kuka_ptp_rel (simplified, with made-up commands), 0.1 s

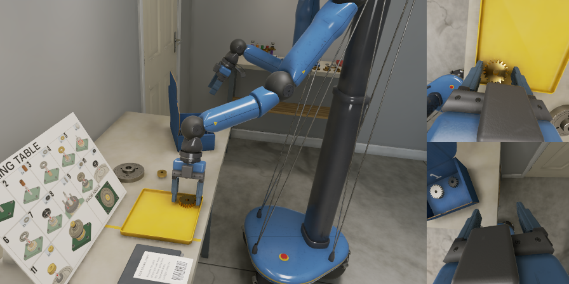R joints -5 -11 124 -2 -85 5, 460 -192 159, 47 0 -88, 0 -100 0, 80. L joints 23 31 46 -17 -67 61, 576 485 22, 7 32 -95, 98 -20 0, 65. Torso joints 816. Base. Camera 590 1351 666, -9 -89 -45, -100 7 6

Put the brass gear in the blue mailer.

L: PTP_REL {A1 0.00, A2 -0.03, A3 0.06, A4 0.00, A5 -0.03, A6 -0.01}
L: GRIP(25.0)
